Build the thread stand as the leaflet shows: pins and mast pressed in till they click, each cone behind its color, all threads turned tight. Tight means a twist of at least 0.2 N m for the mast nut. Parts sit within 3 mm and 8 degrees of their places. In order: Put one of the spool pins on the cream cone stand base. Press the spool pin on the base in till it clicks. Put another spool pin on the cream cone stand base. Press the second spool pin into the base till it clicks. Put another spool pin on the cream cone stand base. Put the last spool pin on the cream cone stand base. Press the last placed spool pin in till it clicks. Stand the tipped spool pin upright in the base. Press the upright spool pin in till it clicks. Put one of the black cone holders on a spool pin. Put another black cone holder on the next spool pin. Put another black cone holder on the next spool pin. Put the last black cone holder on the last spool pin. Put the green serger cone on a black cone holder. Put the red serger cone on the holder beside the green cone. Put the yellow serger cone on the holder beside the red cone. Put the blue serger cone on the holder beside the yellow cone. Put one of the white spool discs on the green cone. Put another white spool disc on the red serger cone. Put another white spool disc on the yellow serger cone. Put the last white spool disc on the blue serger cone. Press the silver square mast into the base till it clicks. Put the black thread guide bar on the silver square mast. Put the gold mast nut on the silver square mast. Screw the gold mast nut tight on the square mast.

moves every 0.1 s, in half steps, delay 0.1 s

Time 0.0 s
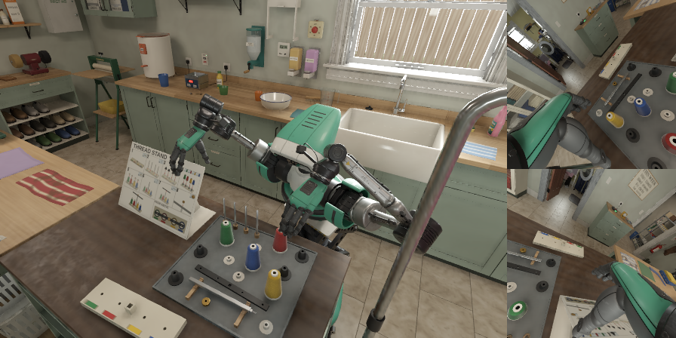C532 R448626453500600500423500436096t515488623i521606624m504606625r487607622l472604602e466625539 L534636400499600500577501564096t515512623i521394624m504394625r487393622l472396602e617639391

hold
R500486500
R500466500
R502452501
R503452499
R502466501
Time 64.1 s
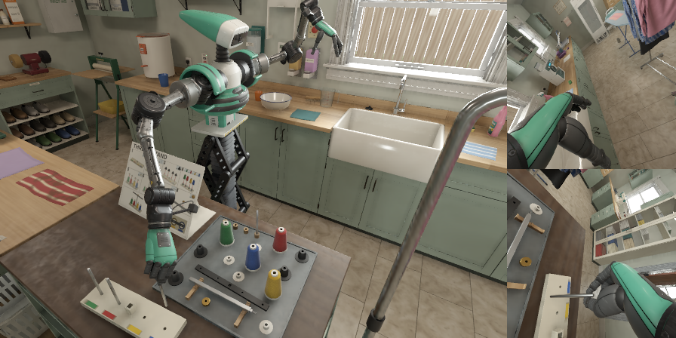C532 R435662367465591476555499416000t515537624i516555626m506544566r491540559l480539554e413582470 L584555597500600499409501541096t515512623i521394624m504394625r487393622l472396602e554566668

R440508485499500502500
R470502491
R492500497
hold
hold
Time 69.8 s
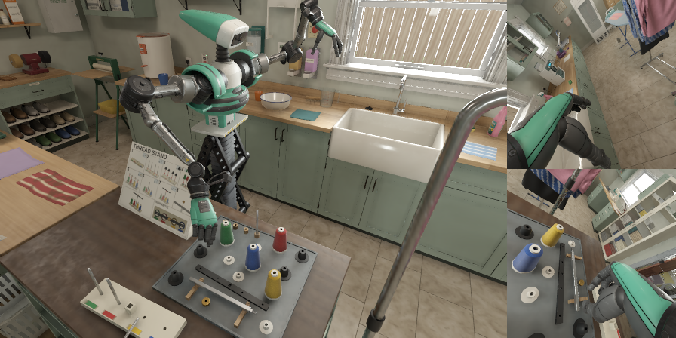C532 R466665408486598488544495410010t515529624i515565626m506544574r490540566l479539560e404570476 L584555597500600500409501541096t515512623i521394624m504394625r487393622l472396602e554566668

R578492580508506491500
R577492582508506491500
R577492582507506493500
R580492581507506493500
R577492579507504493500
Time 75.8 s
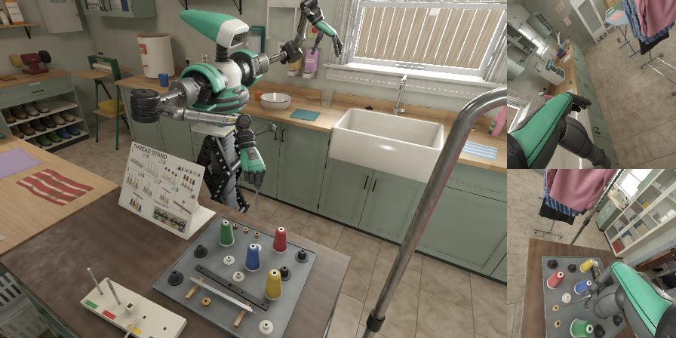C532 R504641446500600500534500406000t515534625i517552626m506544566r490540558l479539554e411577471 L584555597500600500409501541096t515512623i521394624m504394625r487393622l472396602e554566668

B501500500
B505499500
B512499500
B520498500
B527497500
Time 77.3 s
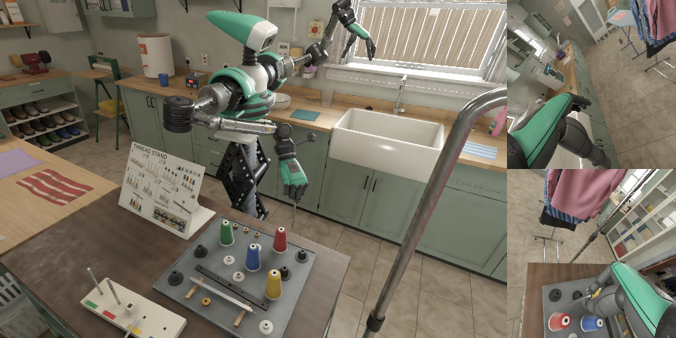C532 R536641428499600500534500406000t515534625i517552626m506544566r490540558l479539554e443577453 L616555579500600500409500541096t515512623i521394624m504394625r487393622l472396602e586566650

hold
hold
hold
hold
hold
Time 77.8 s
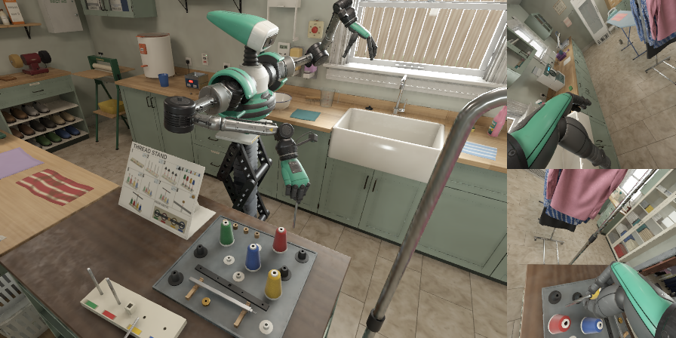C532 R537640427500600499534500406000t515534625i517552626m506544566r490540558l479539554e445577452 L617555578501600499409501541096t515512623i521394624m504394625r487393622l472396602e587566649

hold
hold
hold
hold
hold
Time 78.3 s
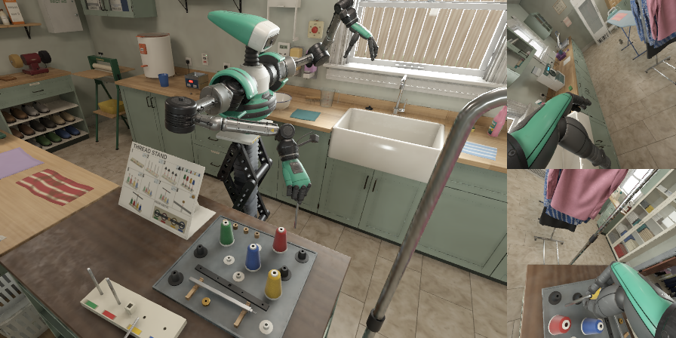C532 R538641426500600500534500406000t515534625i517552626m506544566r490540558l479539554e445577452 L618555578500600500409501541096t515512623i521394624m504394625r487393622l472396602e587566649

R483504486500504500500
R463510470500510500500
R437514454500516500500
R420518443500518500500
R410520436500520500500
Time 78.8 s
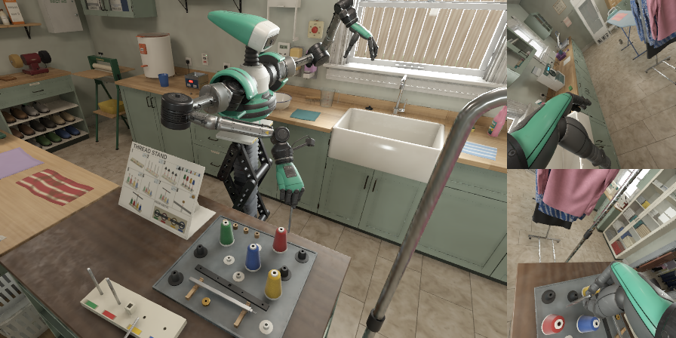C532 R531642421499600500528500404000t515534625i517552626m506544566r490540558l479539554e440575454 L618555578500600500409501541096t515512623i521394624m504394625r487393622l472396602e587566649

R411520435501520498500
R412520437502520501500
R413520436502520501500
R413520436500522500500
R411520435500522500500e482494516
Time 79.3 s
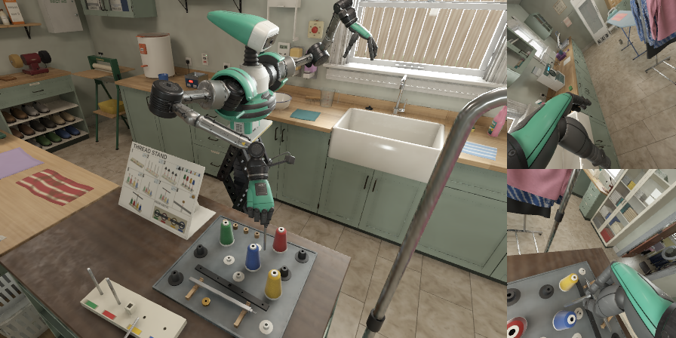C532 R508648405499600501511501401000t515534625i517552626m506544566r490540558l479539554e432568461 L618555578500600499409501541096t515512623i521394624m504394625r487393622l472396602e587566649

R411520435500522500500
R411520435500520500500
R411522435500520500500
R411520435500520500500
R413520436500522500500
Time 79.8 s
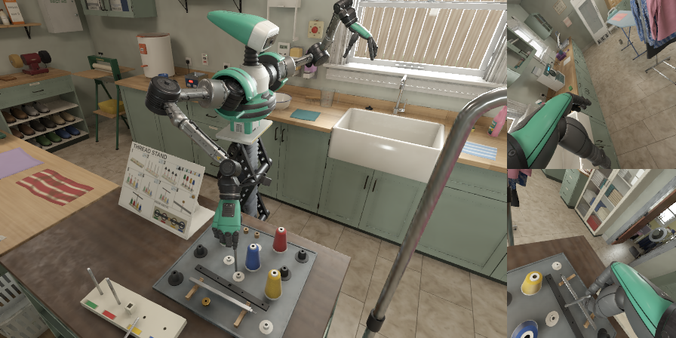C532 R485654388500600502492501400000t515534625i517552626m506544566r490540558l479539554e430567464 L618555578501600499409501541096t515512623i521394624m504394625r487393622l472396602e587566649

R413520436499522502500
R413520436499520502500
R411520435500520500500
R411520435500520500500
R411520435499522502500
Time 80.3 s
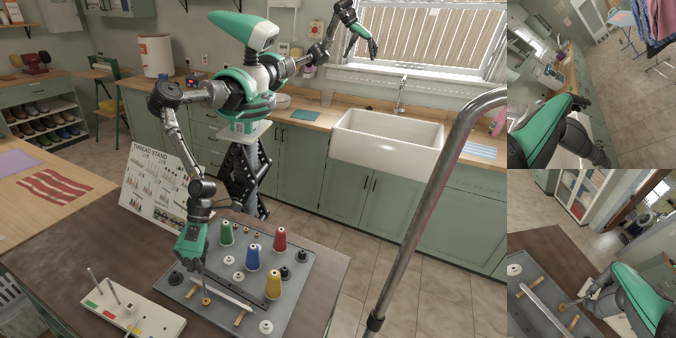C532 R462659372500600502474502403000t515534625i517552626m506544566r490540558l479539554e432569461 L618555578500600499409501541096t515512623i521394624m504394625r487393622l472396602e587566649

R412520437499522502500
R417520441499520502500
R435516450500516500500
R454512464500510500500
R476504481497506501500
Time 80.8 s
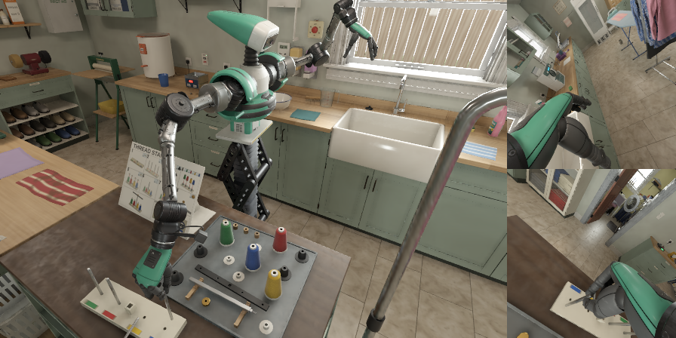C532 R441664356500600503458503409000t515534625i517552626m506544566r490540558l479539554e441578454 L618555578501600499409501541096t515512623i521394624m504394625r487393622l472396602e587566649

hold
hold
hold
R500502500497500501500
R498506499494500501500
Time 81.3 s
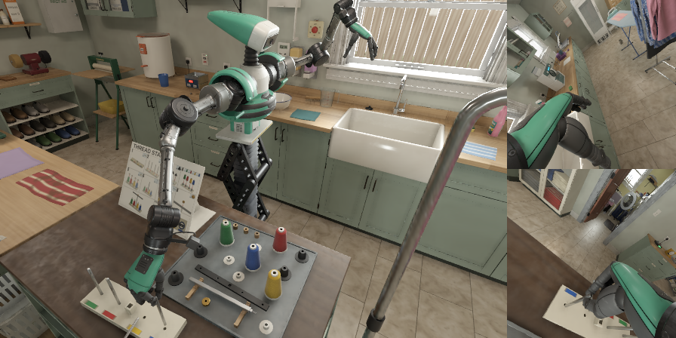C532 R438665354500600502455502411000t515534625i517552626m506544566r490540558l479539554e443580453 L618555578500600499409501541096t515512623i521394624m504394625r487393622l472396602e587566649

R497508501
R499508502
R500508500
R500506500
R500506500
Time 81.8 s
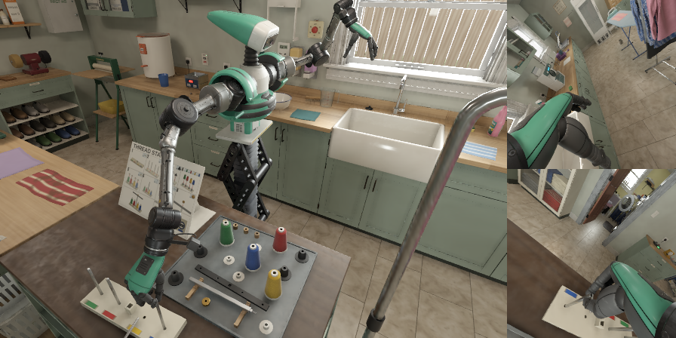C532 R438667354500600499455499410000t515534625i516552626m506544566r490540558l479539554e443580452 L618555578501600500409501541096t515512623i521394624m504394625r487393622l472396602e587566649

R500506500
R500510500
R500512500
R502512501
hold
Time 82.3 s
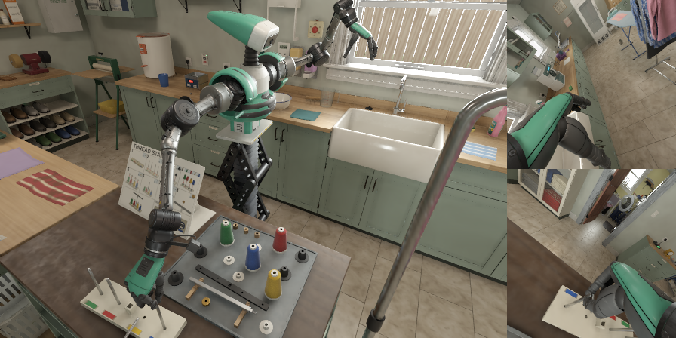C532 R437668354500600499455499411000t515534625i516552626m506544566r490540558l479539554e444581452 L618555578500600499409501541096t515512623i521394624m504394625r487393622l472396602e587566649

hold
hold
R500498500
R500496500
R501496498
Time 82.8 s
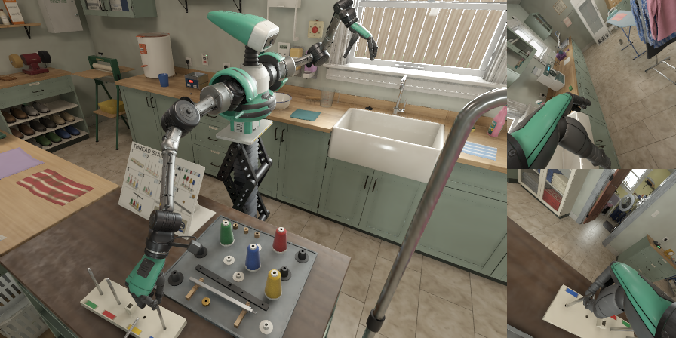C532 R438669354500600499455499410000t514535624i517552626m506544566r490540558l479539554e444581452 L618555578500600499409501541096t515512623i521394624m504394625r487393622l472396602e587566649

R502496497
hold
hold
hold
hold
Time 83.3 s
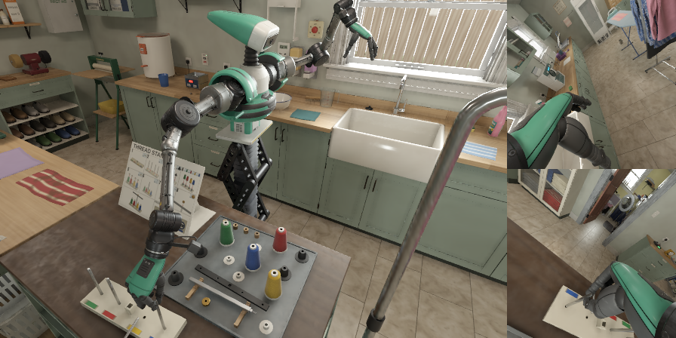C532 R438668353500600499455499410000t514535625i516552626m506544566r490540558l479539554e444581452 L618555578500600500409501541096t515512623i521394624m504394625r487393622l472396602e587566649

R502502501
R502506501
R502508501
R500508500
hold
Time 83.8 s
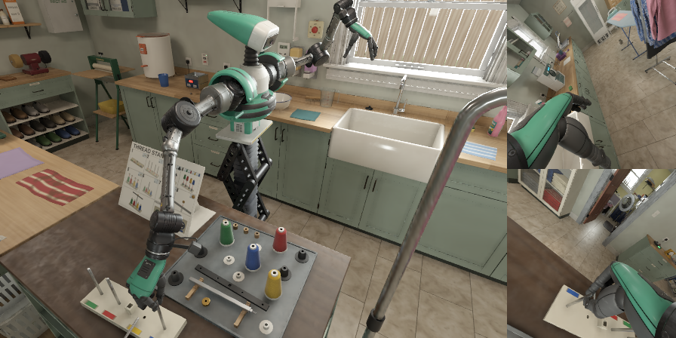C532 R438670354500600499455499410000t514535624i516552626m506544566r490540558l479539554e445582452 L618555578500600500409501541096t515512623i521394624m504394625r487393622l472396602e587566649

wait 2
R500502500
Rt501507498l500499501
Rt500502500i500499500l500500501
Rt500499500i500501500l500501500
Rt500499500i500502501l500501500
Rt500499499
Rt500498499i499504500
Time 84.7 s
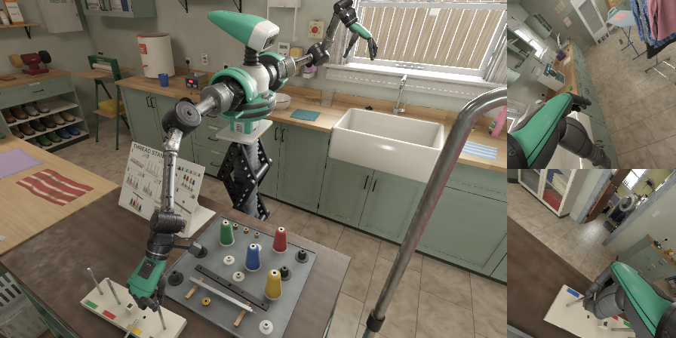C532 R438670354500600499455499410001t514532625i516554626m506544566r490540558l479539554e445582451 L618555578500600499409501541096t515512623i521394624m504394625r487393622l472396602e587566649

Rt501495500i499508500m500500501r500500501
Rt501493500i499511499m500500504r500499503l501500502
Rt501496500m500500502r500500506l500500502
Rt501500500i499504500m500500502
Rt500503500m500500502l500500502
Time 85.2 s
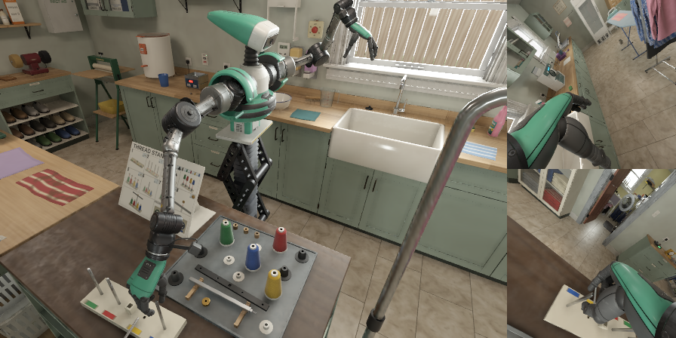C532 R438670354500600499455499410013t515526624i516564625m506544569r490540563l479539556e445582451 L618555578500600499409501541096t515512623i521394624m504394625r487393622l472396602e587566649

Rm500501503r500500502
Rm500500502r500500502
Rm500500502l500500502
Rm500500502
R502500501
R513504502m500500502
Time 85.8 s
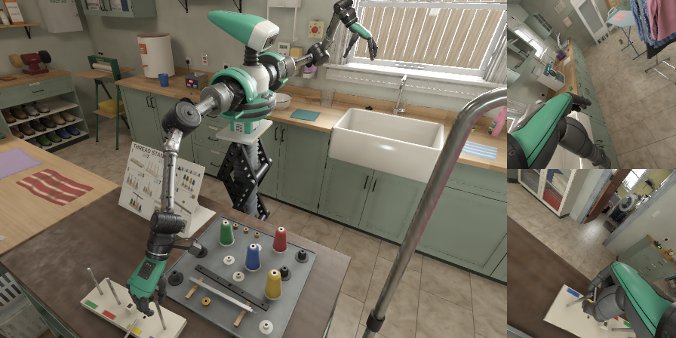C532 R438670354500600499455499410010t515529624i515564626m507544573r490540566l478539559e445582451 L618555578500600499409501541096t515512623i521394624m504394625r487393622l472396602e587566649

R525508502l501500501
R523514501
R512518501
R502522501
R501528503
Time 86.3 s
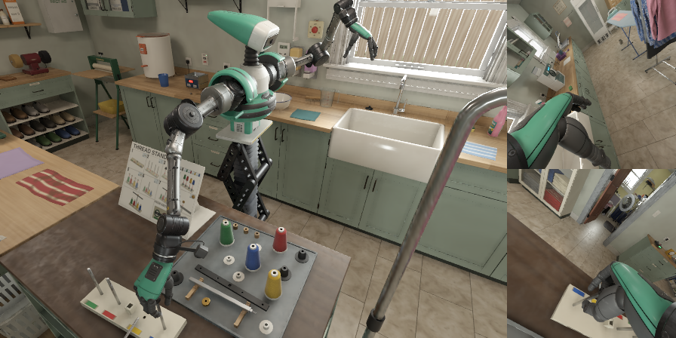C532 R442673354500600499455499411010t515529624i515564626m507544573r490540566l479539560e446583451 L618555578500600499409501541096t515512623i521394624m504394625r487393622l472396602e587566649

R498532503
R501536503m499500504
R500530500
Rm499500505
hold
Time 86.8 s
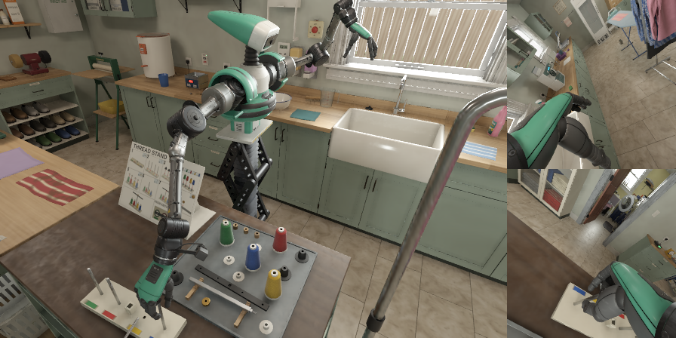C532 R441675354499600498455498411009t515529624i515564626m506543567r490540566l479539560e448585450 L618555579500600499409501541096t515512623i521394624m504394625r487393622l472396602e587566649

Rm500500508
hold
Rm500501511
Rm499501512
R504518501m499502512
R504512501m499502513
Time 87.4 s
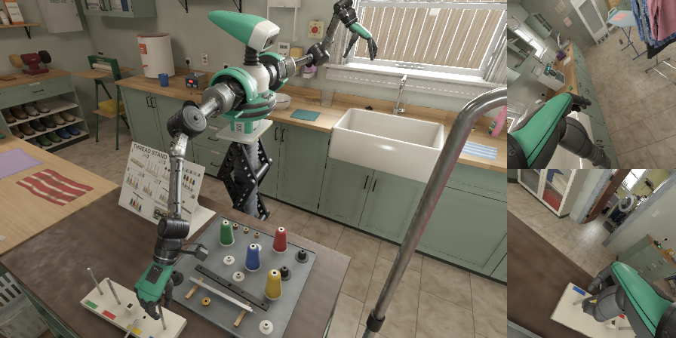C532 R441675354499600498455498411009t515529624i515564626m506542568r490540566l479539560e449586450 L618555579500600499409501541096t515512623i521394624m504394625r487393622l472396602e587566649

R504506501m499502512
R503500499m500503513
R503482499m500504511
R502460501
R503426502m499503503e459468521
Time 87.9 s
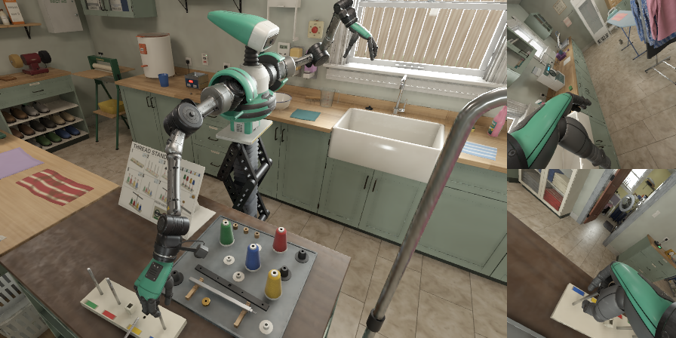C532 R442672354499600499455499410010t515529624i515564626m506545583r490540566l479539560e446583451 L618555578500600499409501541096t515512623i521394624m504394625r487393622l472396602e587566649

R509404508500498500500m500499497e452462528
R534414528500492500500m500498495e448460537
R563436550500484500500m501498495e454456536
R581454562501480498500m500499497e459462535
R587462564503480499500m500499498
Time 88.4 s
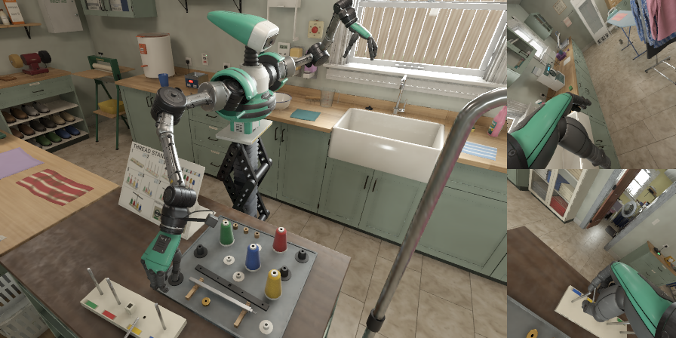C532 R451653361499600499462498408010t515529624i515564626m506545580r490540566l479539560e435573458 L618555578500600500409501541096t515512623i521394624m504394625r487393622l472396602e587566649

R587466564503480499500m500499498
R587468564503480499500m500499498
R587468567501480498500m500499498
R587468567501480498500m500499498
R587466567502480501500m500500498
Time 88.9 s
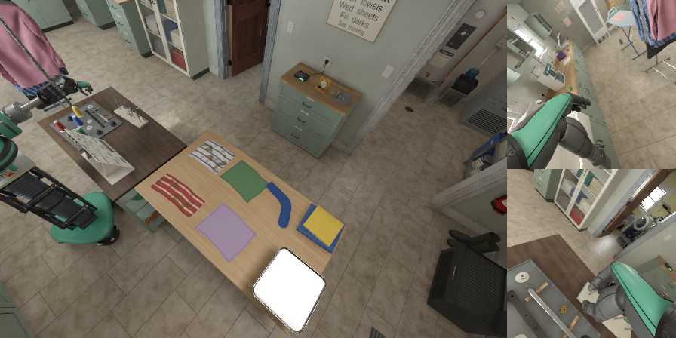C557 R186804607501600501534499594009t515529624i515564626m506544577r490540566l479539560e219726515 L017715427500600500585501448096t515512623i521394624m504394625r487393622l472396602e038726353

R405468445497480501500m500500498
R406468446497480501500m500500498
R408468447497480501500
R406468446498480499500e495508509
R406468446500480500500e494512512
